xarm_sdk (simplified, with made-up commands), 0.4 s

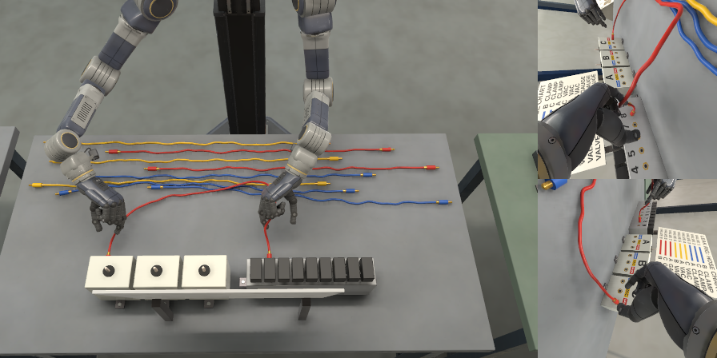R 622 -331 94, 72 -10 -68, 18 98 4, 20, tips 15 23 124, 15 71 125, 7 44 74, -9 40 66, -21 39 60. L 605 116 88, 72 13 -68, -21 98 -4, 37, tips 15 -12 125, 15 -84 125, 6 -44 75, -10 -40 66, -21 -39 59. Base. Camera 1076 81 1202, -47 1 -88, 1 100 0
right.set_servo_cartesian([621.9, -330.7, 93.7, 176.5, 46.9, 167.2])
right.set_gripper_position(175)
right.move_thumb(14.8, 23.0, 124.1)
right.move_index(15.0, 71.4, 125.4)
right.move_middle(6.6, 44.1, 74.4)
right.move_ring(-9.5, 40.3, 65.6)
right.move_little(-20.9, 39.2, 59.7)
left.set_servo_cartesian([605.4, 116.4, 88.1, -176.8, 47.2, -165.3])
left.set_gripper_position(327)
left.move_thumb(15.3, -12.1, 124.6)
left.move_index(15.1, -84.3, 125.2)
left.move_middle(6.3, -43.7, 74.5)
left.move_ring(-10.0, -40.4, 66.0)
left.move_little(-21.4, -39.3, 59.3)
base.move(0.0, 0.0, 0.0)

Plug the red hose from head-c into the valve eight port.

right.set_servo_cartesian([622.5, -330.9, 93.2, 176.5, 46.9, 167.2])
right.set_gripper_position(176)
right.move_thumb(14.9, 23.0, 124.1)
right.move_index(14.6, 71.6, 125.4)
right.move_middle(6.5, 44.1, 74.5)
right.move_little(-20.7, 39.2, 59.8)
left.set_servo_cartesian([599.7, 99.1, 85.7, -176.8, 47.1, -165.3])
left.set_gripper_position(420)
left.move_thumb(15.3, -7.4, 124.4)
left.move_index(15.2, -94.7, 123.9)
left.move_middle(6.3, -43.7, 75.0)
left.move_ring(-10.1, -40.6, 66.0)
left.move_little(-20.9, -38.9, 58.8)
base.move(0.2, 0.0, 0.0)
